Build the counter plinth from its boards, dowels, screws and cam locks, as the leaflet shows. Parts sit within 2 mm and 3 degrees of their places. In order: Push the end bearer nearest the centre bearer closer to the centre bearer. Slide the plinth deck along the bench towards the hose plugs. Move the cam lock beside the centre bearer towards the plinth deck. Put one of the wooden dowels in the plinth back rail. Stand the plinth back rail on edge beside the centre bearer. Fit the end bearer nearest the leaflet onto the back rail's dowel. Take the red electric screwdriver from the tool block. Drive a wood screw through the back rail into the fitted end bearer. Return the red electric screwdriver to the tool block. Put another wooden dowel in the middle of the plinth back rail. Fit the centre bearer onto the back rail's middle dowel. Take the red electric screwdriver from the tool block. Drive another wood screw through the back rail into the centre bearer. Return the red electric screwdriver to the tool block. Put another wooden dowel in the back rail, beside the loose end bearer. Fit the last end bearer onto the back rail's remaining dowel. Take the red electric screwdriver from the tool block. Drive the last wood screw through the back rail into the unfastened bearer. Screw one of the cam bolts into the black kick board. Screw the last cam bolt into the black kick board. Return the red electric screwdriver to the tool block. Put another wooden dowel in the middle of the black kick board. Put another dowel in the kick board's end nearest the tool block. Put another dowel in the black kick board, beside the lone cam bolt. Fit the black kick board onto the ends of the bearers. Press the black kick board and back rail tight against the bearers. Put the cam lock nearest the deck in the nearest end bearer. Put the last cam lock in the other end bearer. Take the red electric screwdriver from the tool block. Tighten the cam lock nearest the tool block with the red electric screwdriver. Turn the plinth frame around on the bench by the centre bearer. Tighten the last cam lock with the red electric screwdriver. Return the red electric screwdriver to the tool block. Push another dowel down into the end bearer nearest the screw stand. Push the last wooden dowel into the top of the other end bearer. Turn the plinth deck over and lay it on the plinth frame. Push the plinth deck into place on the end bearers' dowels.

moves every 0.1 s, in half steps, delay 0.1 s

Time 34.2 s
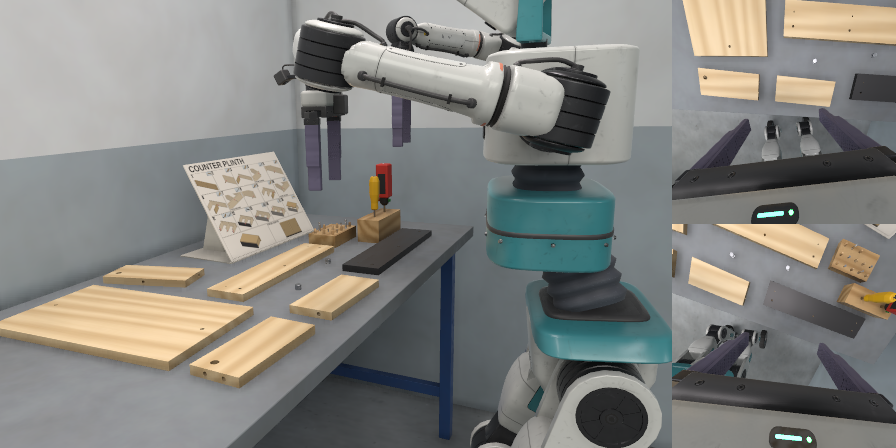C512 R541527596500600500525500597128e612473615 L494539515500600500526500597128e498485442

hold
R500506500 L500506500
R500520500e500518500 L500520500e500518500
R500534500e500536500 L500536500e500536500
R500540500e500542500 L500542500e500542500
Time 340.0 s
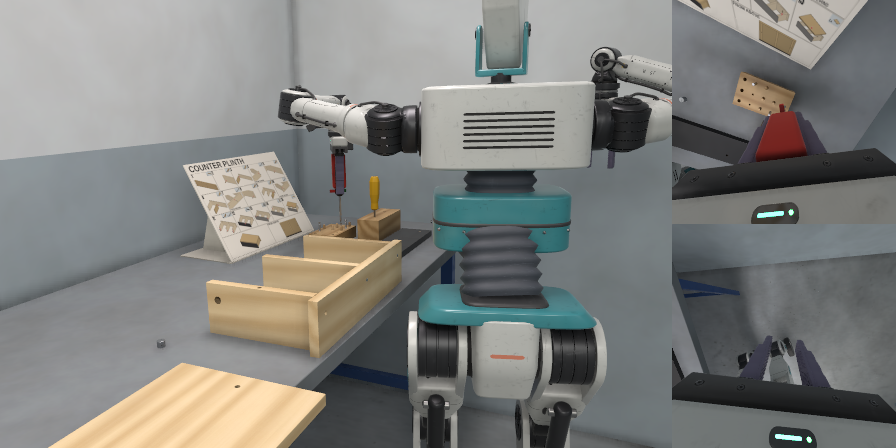C512 R671547609500600500577500436044e720505558 L501570680500600500494500600041e475503610

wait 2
L501500499
L501502499
L500504500
L500504500
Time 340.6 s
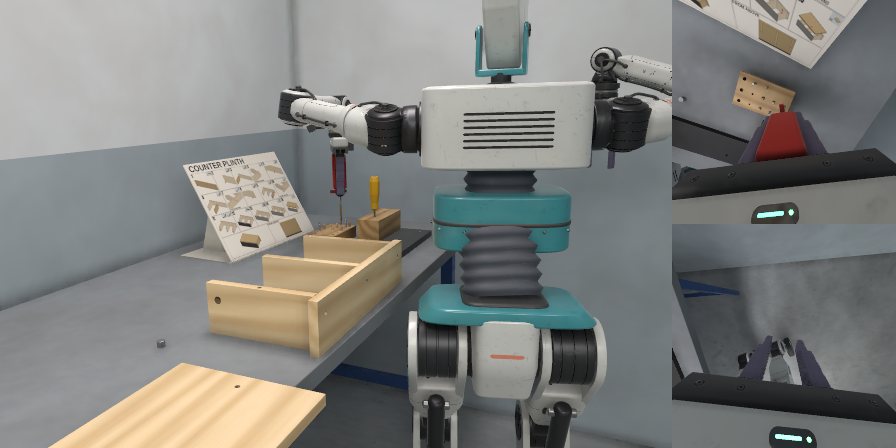C512 R671547609500600500577500436044e720505558 L502570680500600500494500600041e475503610

L500506500
L499506499
L499504499
L499502499499500499500
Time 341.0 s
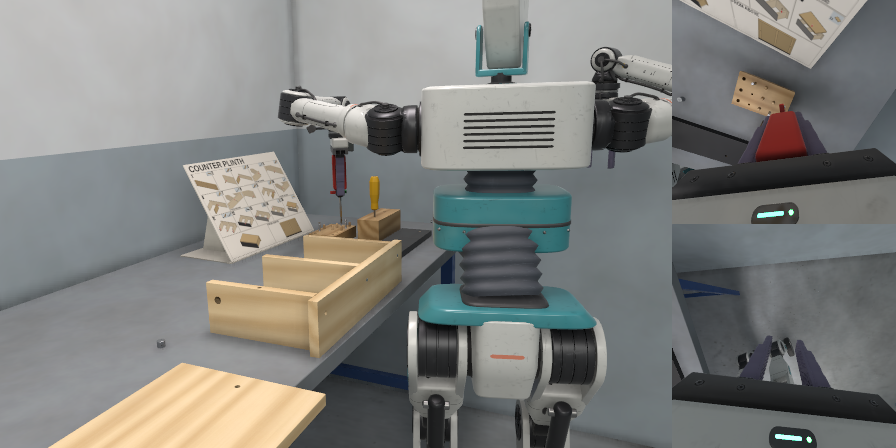C512 R671547609500600500577500436044e720505558 L502571680500600500494500600041e475503610

L500494500
L500482500
L500472500
L501468499
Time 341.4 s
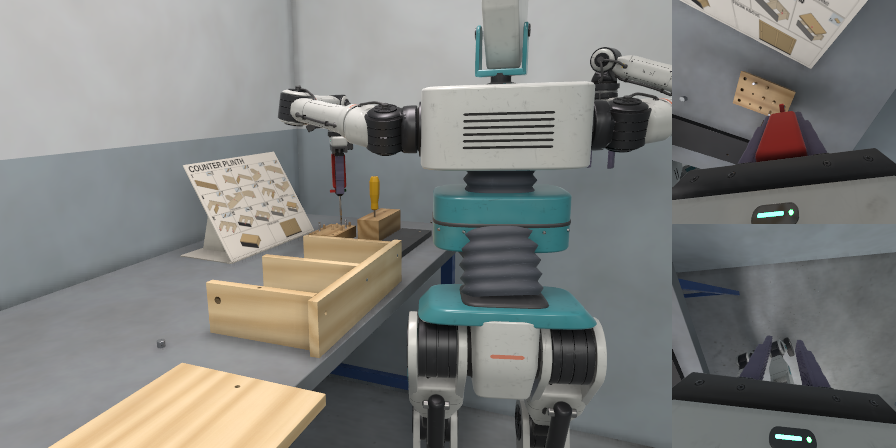C512 R671547609500600500577500436044e720506558 L502569680500600500494500600041e475503610

L501470499
L500470500
L496466501
L492462500
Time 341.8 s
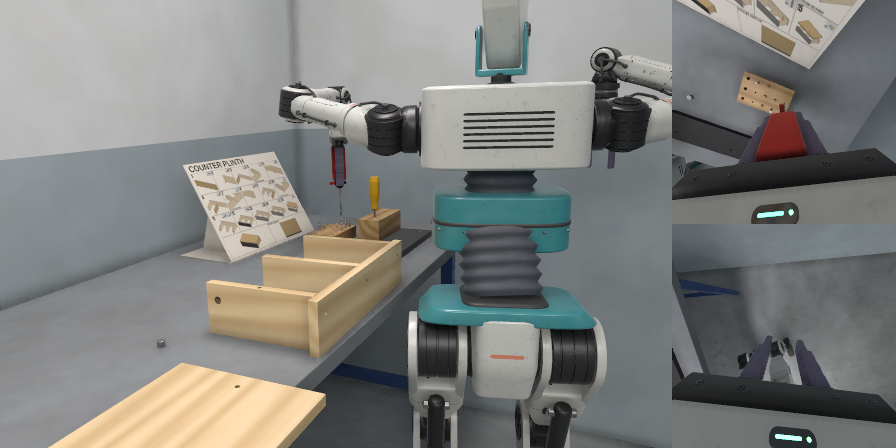C512 R671547609500600500577500436044e720505558 L501563680500600500494500600041e475501610

L487460499
L486460500
L490474499
hold
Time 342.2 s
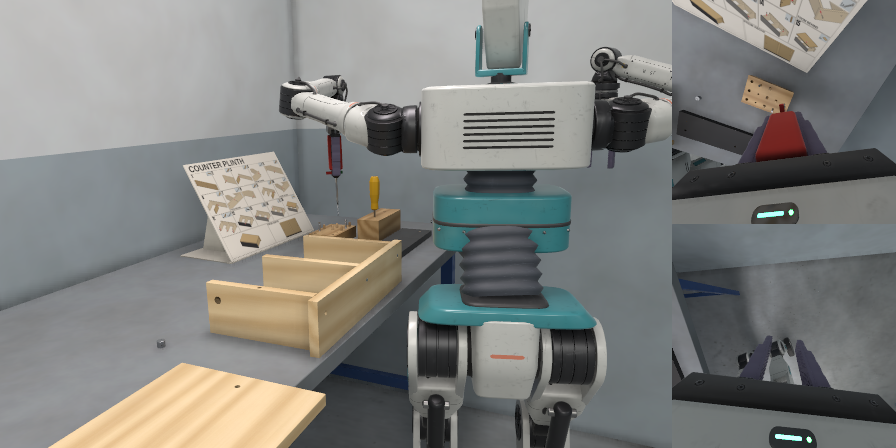C512 R671547609500600500577500436044e720505558 L499555680501600500494500600041e476498609

L500496500
hold
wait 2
L500474500
L500450500e510474499
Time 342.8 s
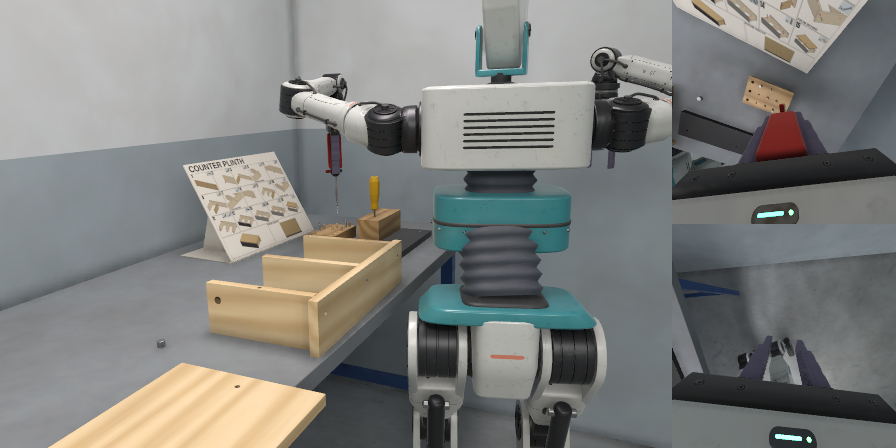C512 R671547609500600500577500436044e720505558 L499554680500600500494500600041e476498609

L501440499
L501444499
L500466500
L500488500
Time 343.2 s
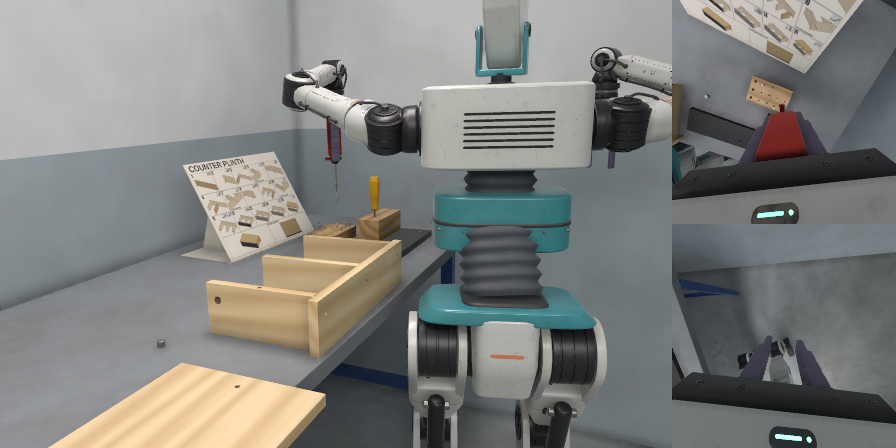C512 R671547609500600500577500436044e720505558 L499543680500600500494500600041e478493610

hold
hold
B500500502
B500500507
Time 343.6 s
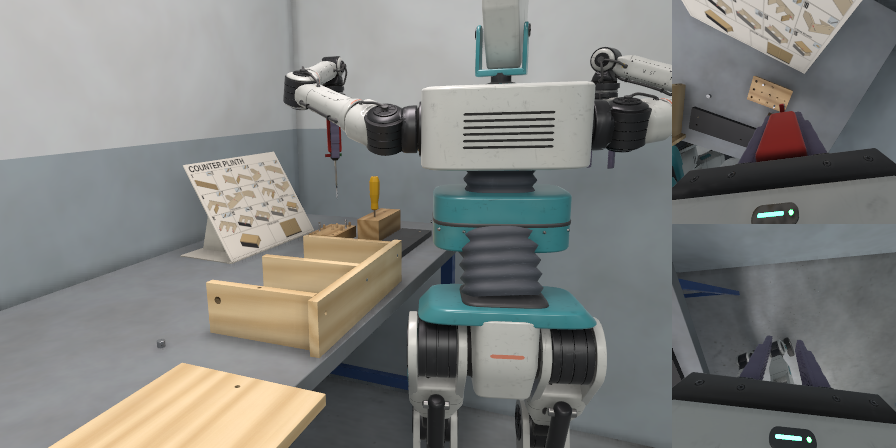C512 R671547609500600500577500436044e720505558 L499542680500600500494500600041e479492610

B500500515
B500500523
L499498499 B500500531
R499500501 L497498497 B500500538
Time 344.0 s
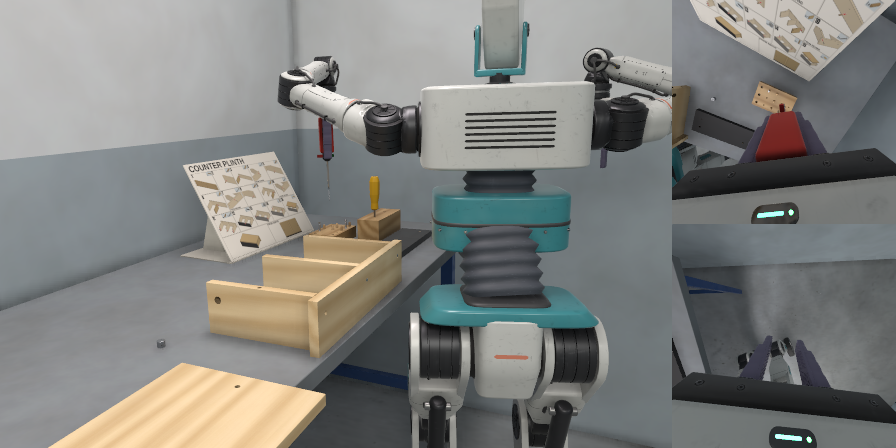C512 R667547614500600500580500440044e718505564 L491542675500600500488500599041e475492605

B500500545
B500500551
B500500557
B500500563
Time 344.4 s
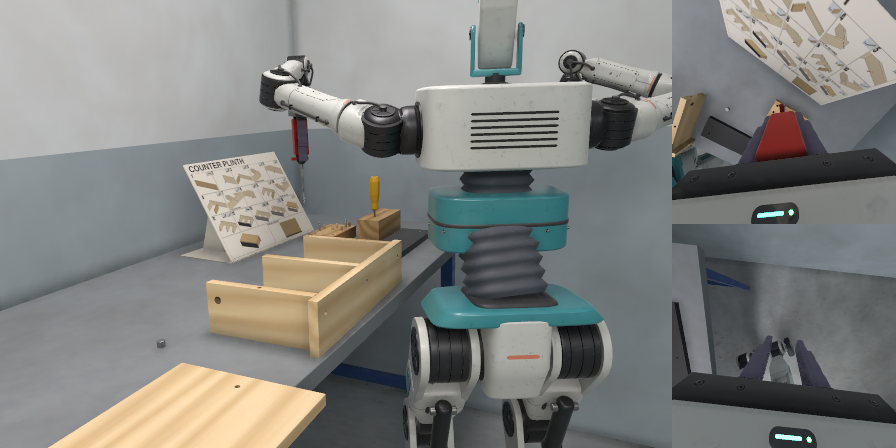C512 R652547626500600500589500455044e710505588 L468542657500600500472500596041e464492584

L499498499 B500500568
B500500572
B500500575
B500500578
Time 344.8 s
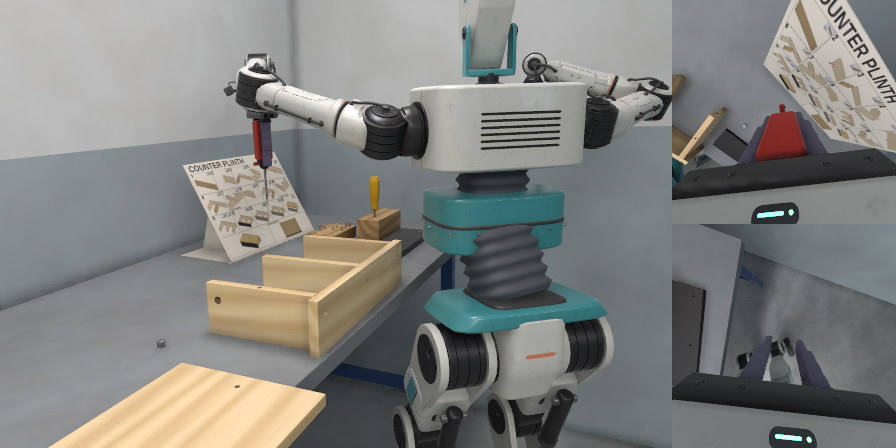C512 R632547637500600500596499472044e700505607 L446542633501600500454500589041e457492564

B500500580
R499500499 B500500582
B500500582
R500500500 B500500581
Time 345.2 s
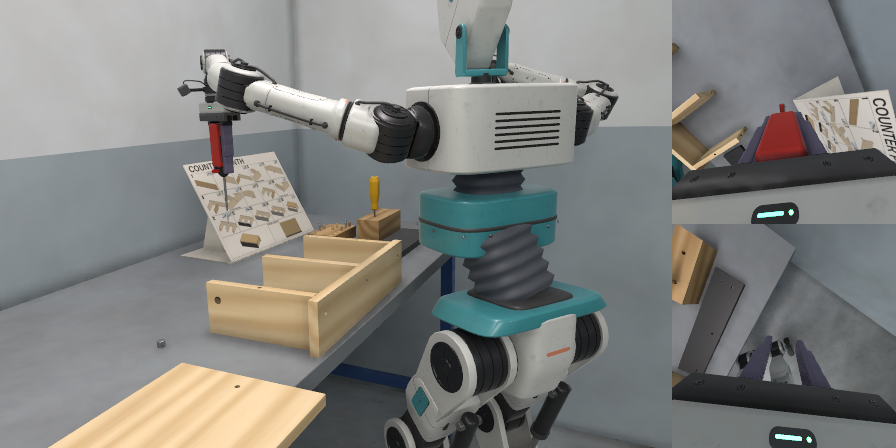C512 R601547646501600500600499500044e671505639 L424542590501600500431500573041e453492523

B500500580
B500500579
B500500576
B500500573
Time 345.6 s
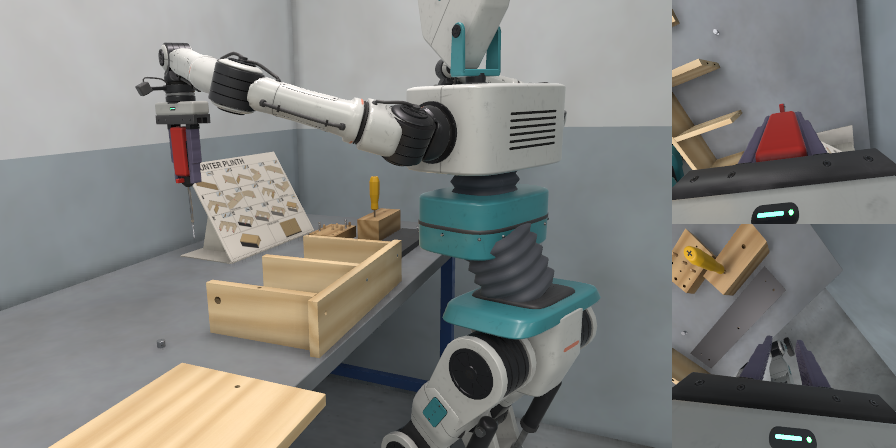C512 R576547647501600500598499521044e650505653 L415542554500600500417500556041e457492499

B500500569
B500500564
B500500558
B500500553
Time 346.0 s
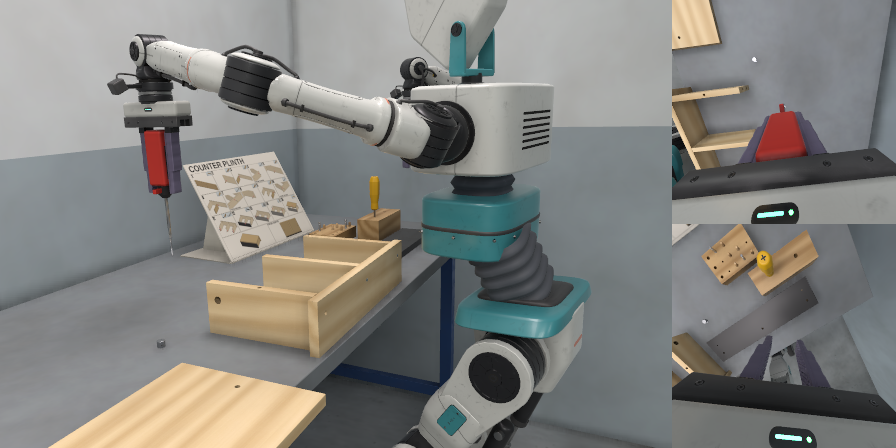C512 R553547643501600500591499541044e623505664 L414542519500600501408500538041e467492473

B500500547
B500500540
R503500500 L500496503 B500500532
B500500525
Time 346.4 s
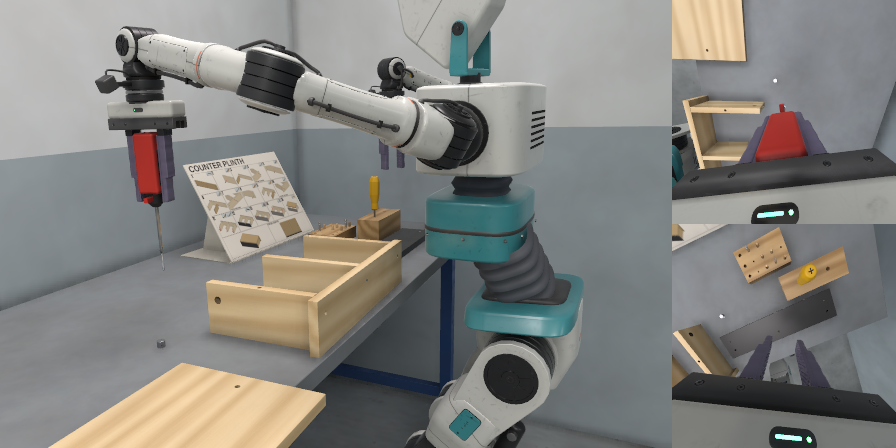C512 R537547637501600500584499554044e600505668 L418542494500600501403500524041e479492454

B500500517
R501500501 L500498503 B500500509
B497500503
L501498501 B488500500
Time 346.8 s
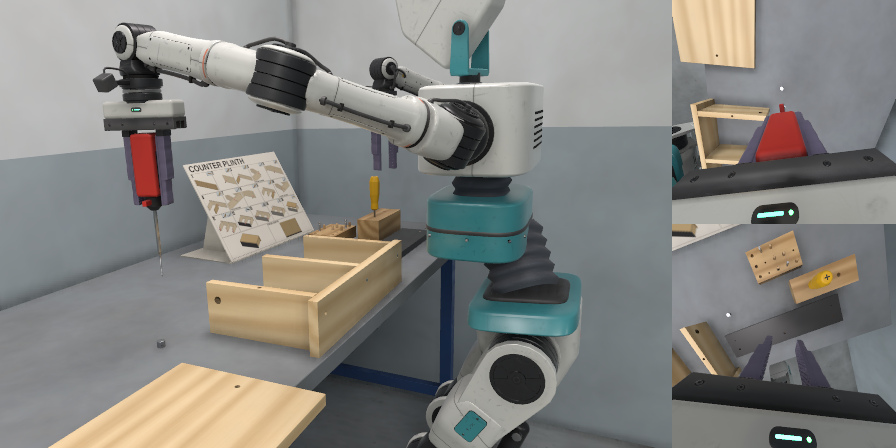C512 R534547636500600500582499557044e596505669 L419542489500600500402500521041e481492451

R503498500 B474500500
B461500500
B450500500
B443500500
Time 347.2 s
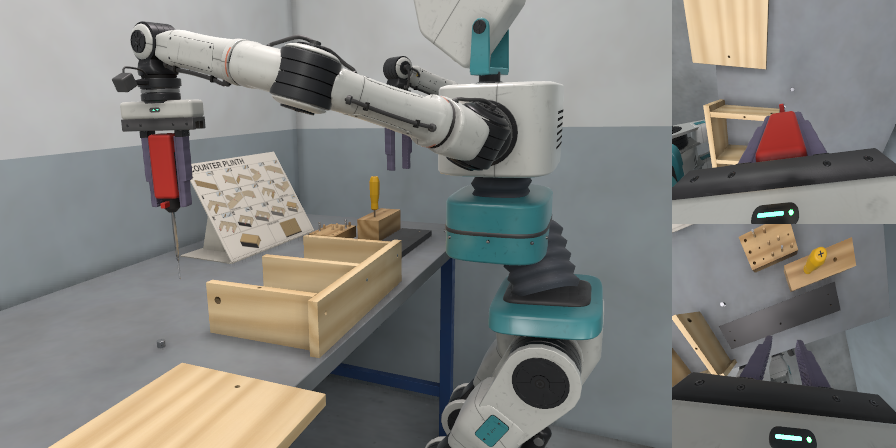C512 R548547629501600500582499557044e610505662 L434542482501600500402501521041e496492444

B441500500
B442500500
B446500500
B454500500
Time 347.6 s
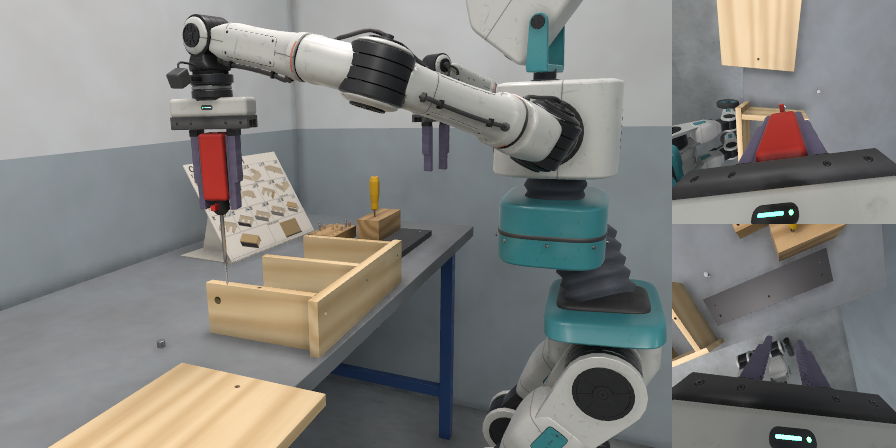C512 R569547619500600500582500557044e628505654 L454542472500600500402500521041e514492435

B466500500
B479500500
B492500501
B500500507
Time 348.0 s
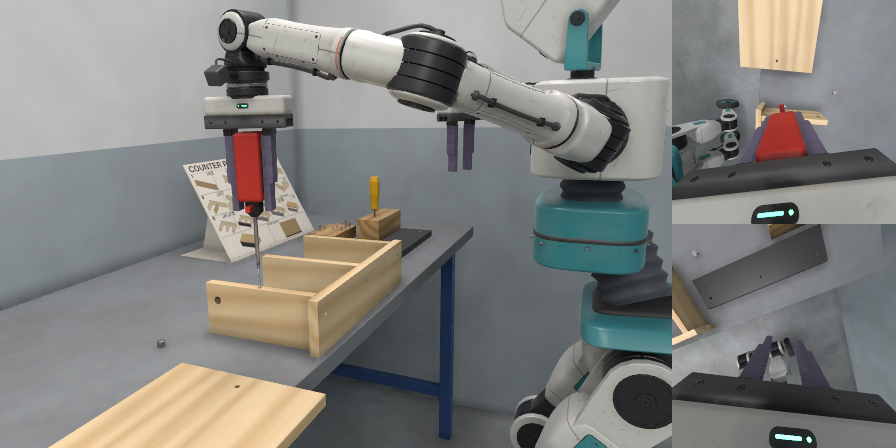C512 R581547613500600500582500557044e643505647 L467542466500600500402500521041e528492428

B502500518
B501500529
R500500497 L501496496 B500500540
B499500550
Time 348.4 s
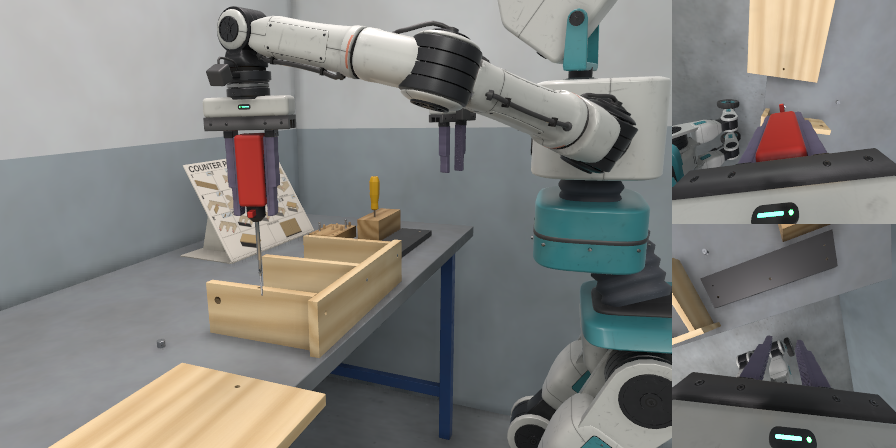C512 R574547610500600500578500562044e636505647 L469542456500600500401500514041e532492424

L501498499 B499500558
L501498499 B500500565
R500498500 B500500570
B500500574
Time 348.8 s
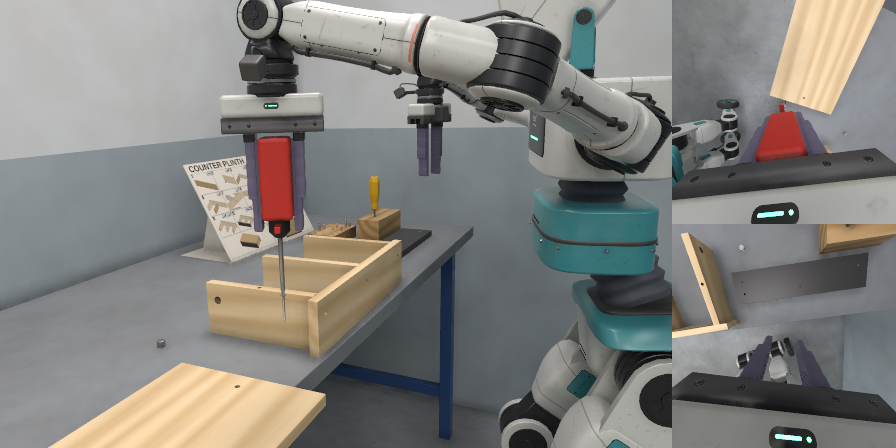C512 R556547598500600500566500575044e612505646 L482542427500600500400500496041e549492407

L501498499 B500500577
B500500577
R500500500 B500500575
B500500572
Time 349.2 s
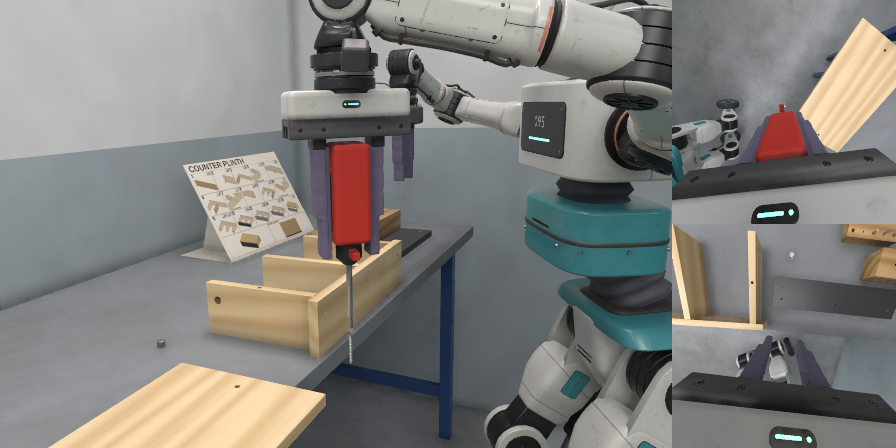C512 R538547578500600500546499589044e581505638 L506542394500600501404500473041e575492391

B500500567
B500500560
L500498503 B500500552
B500500544
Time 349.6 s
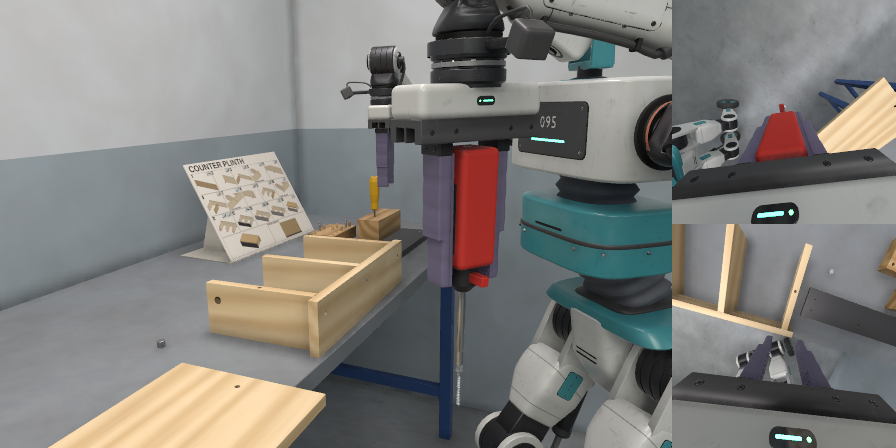C512 R526547558500600501528499596044e555505624 L532542371500600501411500454041e601492382

B500500533
R501500501 L499496501 B500500522
L497496503 B500500510
R501500504
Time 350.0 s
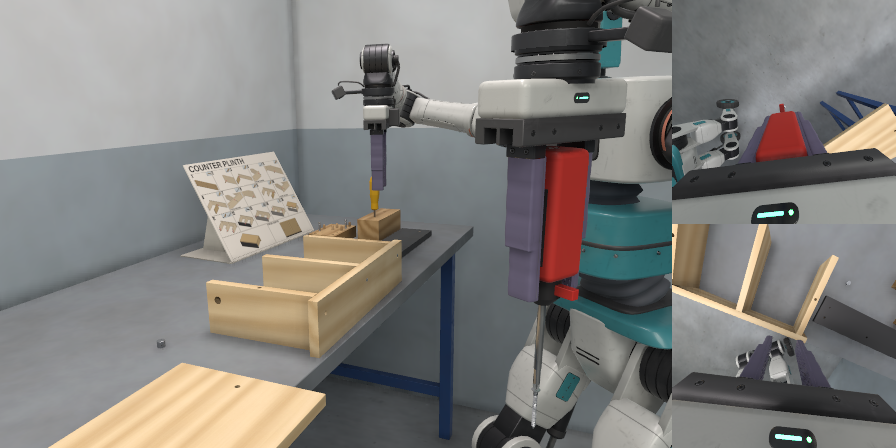C512 R523547548500600501519499598044e544505615 L544542363500600501416500446041e615492379

R500500503
hold
L500498500
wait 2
R479514467500504500500 L482532521500502508500
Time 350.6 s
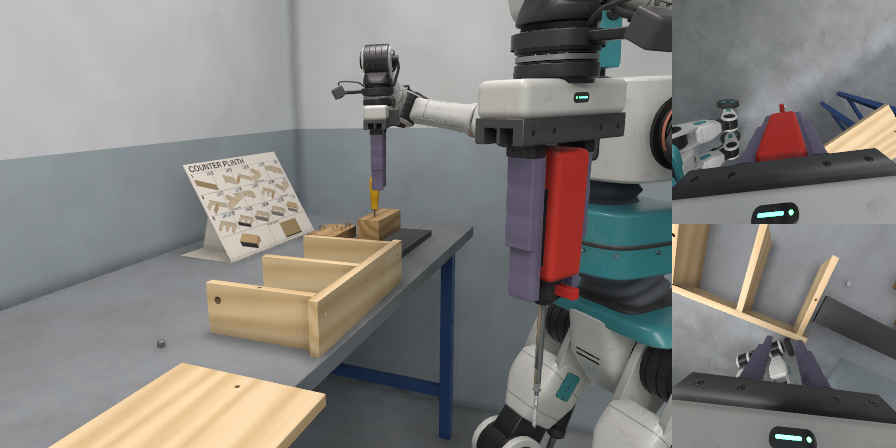C512 R523547548500600500519500598044e544505615 L544542363500600500416500446041e615492380

R456528433500506500500 L463568542500506517500
R447532418500508500500 L457584551503506520500
R447532421499508501500 L459578558506506520500
R448532422499508501500 L463574565508506523500
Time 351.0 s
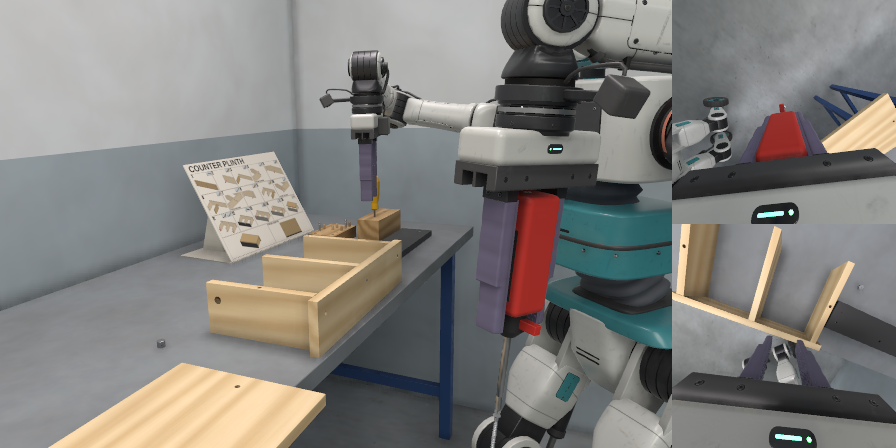C512 R515552536501600501523499597044e535506605 L538554370491600501414492449041e618498377

R448532422499508501500 L466572568510504524500
R449530421500508503500 L471572571514504526500
R448530422500508503500e472500424 L474568576517504526500e523528492
R447530421499508501500 L477562582520502526500
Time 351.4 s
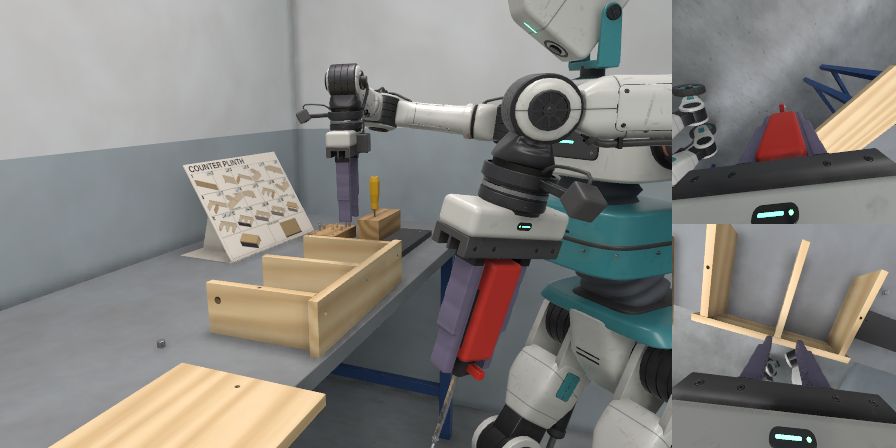C512 R504559519501600501529499596044e527507588 L530571385474596508415481451041e623506374

R447532421497508503500 L480558585523502526500
R447532421497508503500 L484552586524500527500
R447530421499508501500 L488544585527498527500
R447530421500508503500 L494536582528496526500
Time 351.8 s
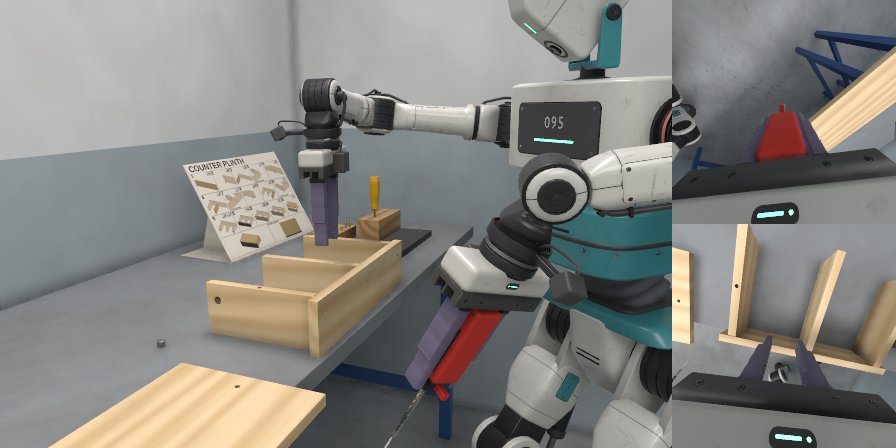C512 R493566502501600500535499594044e523508569 L525584403456587523419473448041e628513373

R448532422499508504500 L495530578527496524500
R452528429497508503500 L498520569525496523500
R455524435499508501500 L501514561524496518500
R465518450 L503510557525494517500
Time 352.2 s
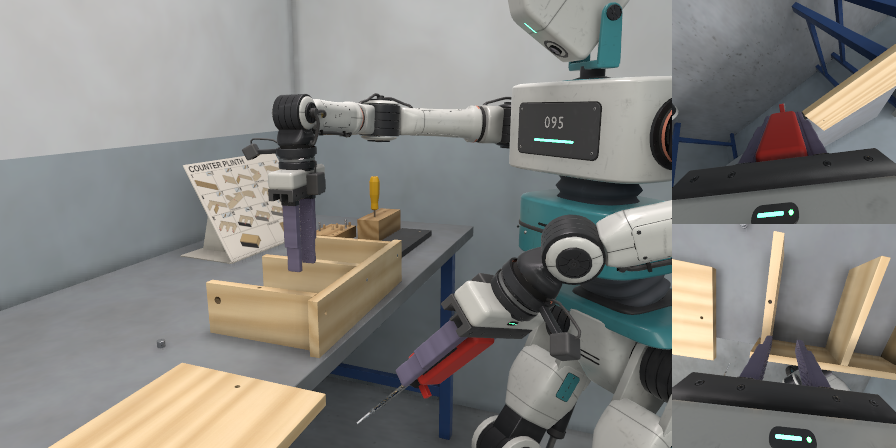C512 R482573485501600500540499591044e524511547 L524591420440571537426469440041e632519372

R483508474 L505510559527492518500
L505506557524492518500
L505500545521494516500
L505498540520496511500e510532504
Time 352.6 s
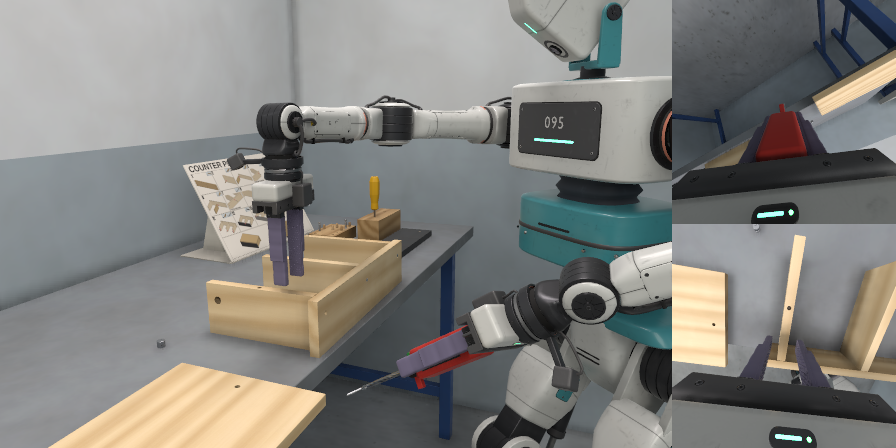C512 R478575478501600501542499591044e528512534 L525594432429554545434472430041e633524372

L506498534518496510500
L506496531516494510500e531568511
L507492530516494510500e545580520
L510498527517492511500e549584524
